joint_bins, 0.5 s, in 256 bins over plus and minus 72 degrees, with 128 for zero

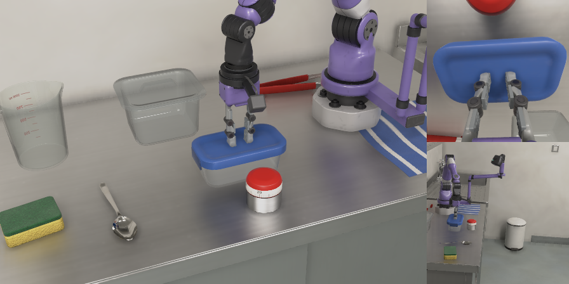R joints -22 20 106 0 54 -69, 297 116 79, 0 0 -100, 100 1 0, 21. Camera 605 927 607, -26 -81 -53, -94 33 -4

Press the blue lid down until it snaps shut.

128 130 128 128 126 128 57
